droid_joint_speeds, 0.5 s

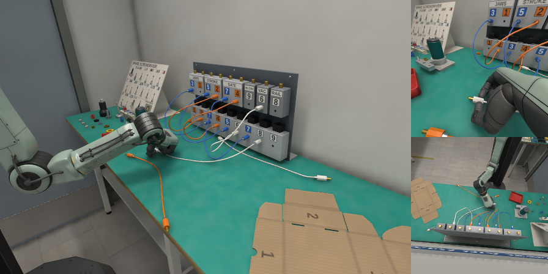R joints -2 6 105 44 -92 -16, 504 199 747, -33 41 -85, 78 63 1, 2, tips 23 39 127, 25 69 129, 8 53 85, -13 48 76. Torso joints 528. Base. Camera 516 -690 1194, 19 89 -41, 97 -23 -5

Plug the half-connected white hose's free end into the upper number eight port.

[0.05, 0.02, 0.31, -0.07, -0.13, 0.38, 1.00, -0.001, -0.003, 0.002, -0.001, 0.004, 0.003, 0.000, 0.000, -0.011, 0.000, 0.002, -0.008, 0.000, 0.000, 0.000, 0.000]
